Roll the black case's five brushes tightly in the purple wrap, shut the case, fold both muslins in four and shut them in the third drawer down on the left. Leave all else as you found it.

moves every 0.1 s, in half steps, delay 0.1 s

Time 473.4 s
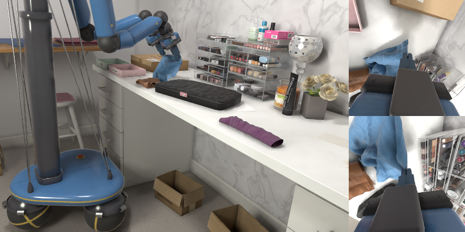C519 R510564667543586527573449545003e431538597 L489564702543586527574449545002e387537680

R524524510 L518526516
R523524512 L518526516499500502500
R522524511497502501500 L518526516
R523524509 L518526516501500503500
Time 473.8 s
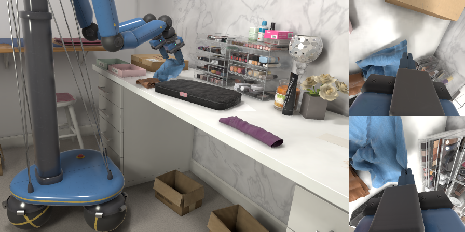C519 R515569670542587526574451546003e434537600 L494569705542587526574451546002e391535681

R523524509499500502500 L518524516
R522524511499500502500 L518526516501500503500
R523524512497500501500 L519526514498500503500
R524526510 L518526516
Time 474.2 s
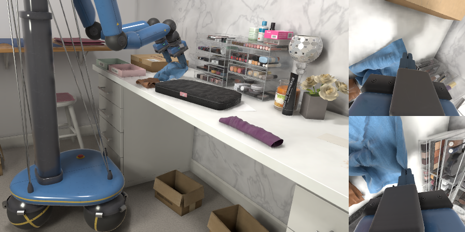C519 R520574672541588525575452546003e438536603 L499574708541588526575452546002e395534682

R522524511497500501500 L518526516501500503500
R520522510 L517524515
R514514504 L508514510
R505506499
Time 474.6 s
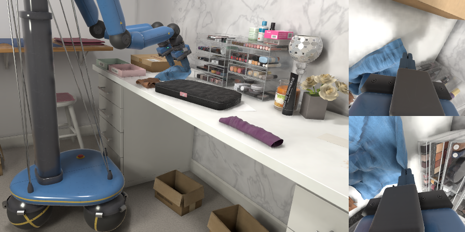C519 R524579675540588524575453546003e442535606 L503579710540588525575453546002e400532684

hold
hold
hold
R501500498
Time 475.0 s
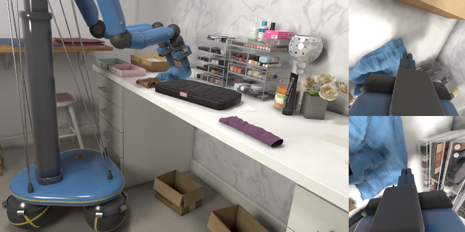C519 R524579675540588525575453546003e442534607 L503579710540588525575453546002e401532684

hold
R504504500499502502490 L501506505499500502490
R510512504 L506514509
R515518507 L510520511
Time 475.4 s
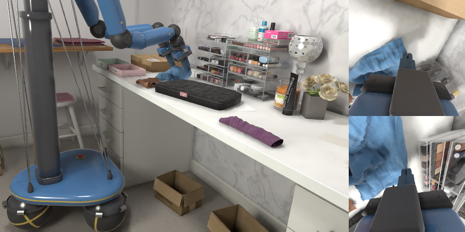C519 R525580676540588524576453546003e443534607 L504580711540588524575453546002e401531684

R516520508 L512522512
R515518507 L512520512
R515518507 L510522511
R515518507 L510522511
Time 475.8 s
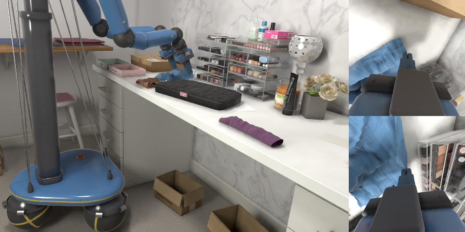C519 R528584678540589524576454546002e445533609 L507584712540588524576453546002e404530685

R515518507 L512520512
R512518507 L509520512
R509518505 L506518509
R508516502 L503516507
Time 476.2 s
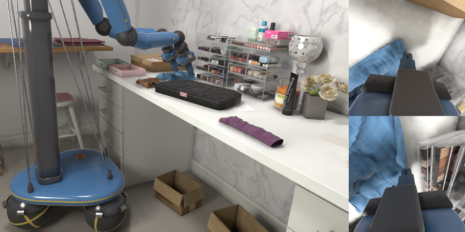C519 R531588679540589524576454546002e448531611 L510588714540588524576453546002e408528686

R506514501 L501516505
R504510500500500500515 L500512504502500501516
R503504499
R501500498
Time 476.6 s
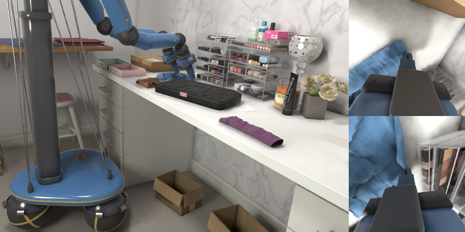C519 R532591680540588524576453546002e449531613 L511591715540588525576453546005e409527687

L499498502
R497498501
hold
R498494499500500500509 L498494499499500502508
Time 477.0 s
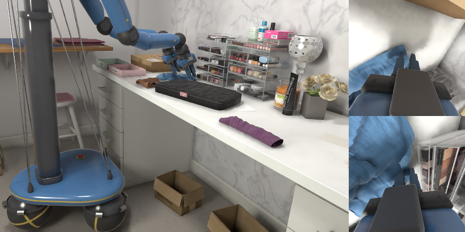C519 R532590680540589524576454546017e449531613 L510591715540588525576453546018e409527687

R497486498499500502500 L495486497
R495480497498500503500 L494480494498500503500
R493480496497500505500 L494480494497500505500
R495484497 L495486497
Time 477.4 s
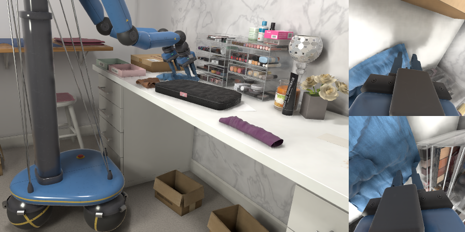C519 R531587679538589523577455546026e449531612 L510587715538590524577456546026e409527686

L497494501
hold
hold
hold
R494494494498500503500 L492492498502514504500
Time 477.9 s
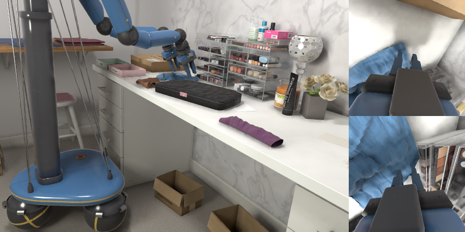C519 R531586679537590523577457547026e449531612 L509586715537590523577456547026e409527687

R489488487497500505500 L486484496505528510500
R487486483496500507500 L482480496507532511500
R487486483496500507500 L483480494505532510500
R487486483496500507500 L482482496505532510500
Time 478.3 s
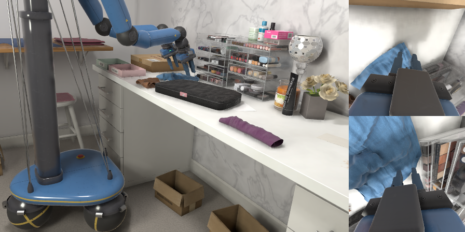C519 R528584676533592520579461548026e449531612 L506583714535592520587460529026e407528687

R487488483496500507500 L483482497507530511500
R487488483496500507500 L483482497506530513500
R487488483496500507500 L483480497506532513500
R487488483496500507500 L483480497507532511500
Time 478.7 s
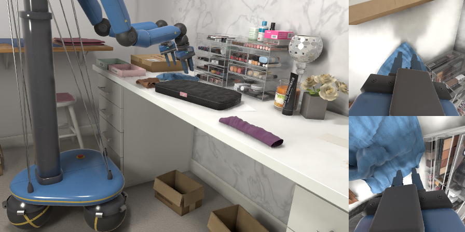C519 R526581672529594517581467549026e448532610 L502579713531594516595468505026e406529687

R487488483496500507500 L482482496507532511500
R487486483496500507500 L482482496505532510500
R486486484496500507500 L483482497505530510500
R488488485496500507500 L483482497507530511500
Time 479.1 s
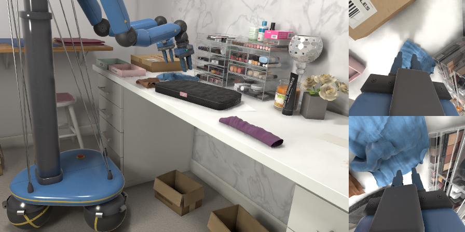C519 R523578669524596515582472550026e448532609 L498575712527595513595476479026e405529687

R489488484496500507500 L483480497507532511500
R487486483496500507500 L482480496506532513500
R487488483496500507500 L482482496507532511500
R488492485497500505500 L484490495505532508500
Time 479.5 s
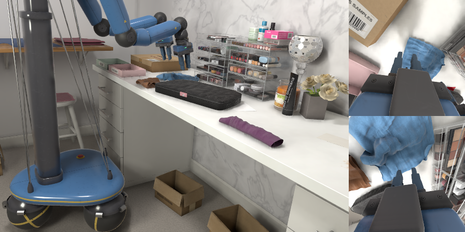C519 R520575665519598512583478551026e448532609 L494570711521597513589486456026e405529687

R487498487497500505500 L484498492503532507500
R487502487 L484498492503532507500
R487502487496500502500 L484498492503532507500
R487500487497500505500 L484500492503532507500
